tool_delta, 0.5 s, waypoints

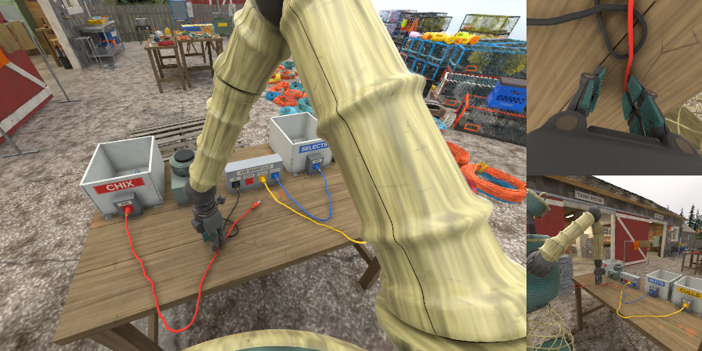R -168 635 420, 1 100 -1, 72 -1 -70, 40. Base. Head -11 40. Camera 1490, 0 64 77, 100 0 0

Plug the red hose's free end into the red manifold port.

R532496458509501500499
